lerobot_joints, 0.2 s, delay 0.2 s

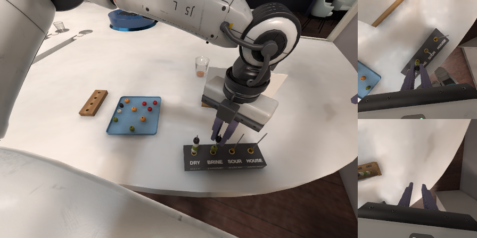R joints -66 146 60 42 115 -94 -162, 599 -395 177, 0 0 -100, -24 -97 0, 30. L joints 118 10 -105 103 -64 75 65, 364 -15 120, 0 0 -100, -36 -93 0, 16. Torso joints 400. Base. Head 20 51. Camera 142 26 444, 60 22 -77, 34 -94 0
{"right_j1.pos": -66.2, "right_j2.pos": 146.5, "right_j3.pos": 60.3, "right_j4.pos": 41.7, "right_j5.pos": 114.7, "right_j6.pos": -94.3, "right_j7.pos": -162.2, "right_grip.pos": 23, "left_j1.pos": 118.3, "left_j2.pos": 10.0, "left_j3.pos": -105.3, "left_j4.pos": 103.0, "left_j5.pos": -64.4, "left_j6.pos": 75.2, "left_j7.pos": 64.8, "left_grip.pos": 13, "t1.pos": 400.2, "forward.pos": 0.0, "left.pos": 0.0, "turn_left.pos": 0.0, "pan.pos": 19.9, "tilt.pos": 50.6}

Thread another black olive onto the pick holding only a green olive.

{"right_j1.pos": -66.1, "right_j2.pos": 146.4, "right_j3.pos": 60.3, "right_j4.pos": 41.8, "right_j5.pos": 114.7, "right_j6.pos": -94.3, "right_j7.pos": -162.2, "right_grip.pos": 23, "left_j1.pos": 115.3, "left_j2.pos": 9.3, "left_j3.pos": -107.9, "left_j4.pos": 103.9, "left_j5.pos": -67.6, "left_j6.pos": 72.0, "left_j7.pos": 65.6, "left_grip.pos": 9, "t1.pos": 400.3, "forward.pos": 0.0, "left.pos": 0.1, "turn_left.pos": 0.0, "pan.pos": 19.8, "tilt.pos": 50.6}
